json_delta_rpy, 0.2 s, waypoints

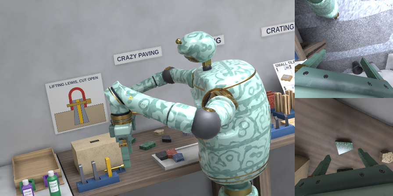R 498 -529 874, 0 -1 -100, -58 -81 1, 86. L 416 422 1108, 0 0 -100, 0 100 0, 110. Base. Camera 274 1647 1608, 4 -97 -25, -99 -1 -14

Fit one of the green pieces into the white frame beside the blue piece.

{"right": {"position": {"x": -1.6, "y": -2.3, "z": -14.5}, "rotation": {"roll": 0.4, "pitch": -0.3, "yaw": -0.5}}, "left": {"position": {"x": 0.0, "y": 0.1, "z": -0.1}}}
